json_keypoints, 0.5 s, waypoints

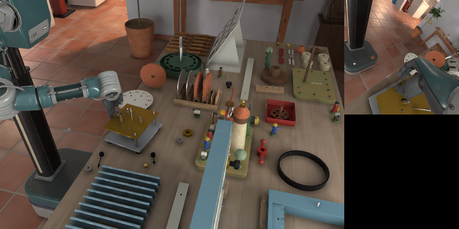R 470 -156 899, 0 0 -100, -45 89 0, 20, tips 15 30 124, 24 65 125, 6 65 125, -10 40 66, -21 39 59. Base. Camera 952 -995 1622, -21 76 -62, 97 25 -2
{"arm": {"points": [470.2, -155.7, 1019.5, 479.0, -173.5, 899.5, 461.1, -137.9, 899.5], "thumb": [15.3, 30.0, 123.6], "index": [23.7, 65.1, 124.9], "middle": [6.3, 64.8, 124.6], "ring": [-9.8, 40.1, 65.7], "little": [-21.4, 39.4, 59.1]}, "base": [0.0, 0.0, 0.000]}

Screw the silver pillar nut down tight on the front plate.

{"arm": {"points": [482.4, -155.2, 1020.0, 491.0, -172.9, 900.0, 473.7, -137.6, 900.0], "thumb": [15.2, 30.5, 123.3], "index": [23.6, 64.6, 124.7], "middle": [6.3, 64.5, 124.4], "ring": [-9.8, 39.8, 66.0], "little": [-21.1, 39.2, 59.2]}, "base": [0.3, 0.1, 0.000]}
